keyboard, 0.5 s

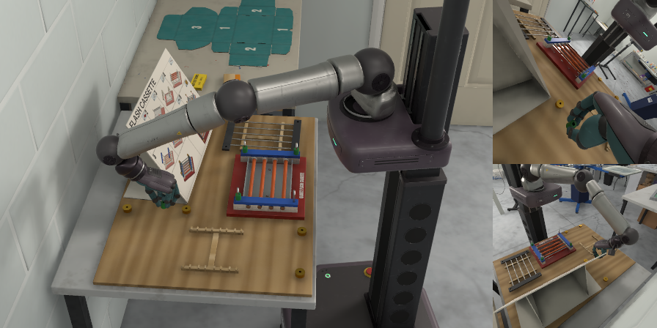R -244 1254 1383, 0 100 0, 98 0 17, 6, tips 15 35 124, 24 56 125, 6 56 125, -10 42 57, -22 42 51. Base. Camera 1345, -1 63 78, 100 1 0

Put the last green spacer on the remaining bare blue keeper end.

> d108 r17 e5 x6 thumb 1 4 -1 index -1 -3 -1 middle 0 -2 -1 ring -1 1 -1
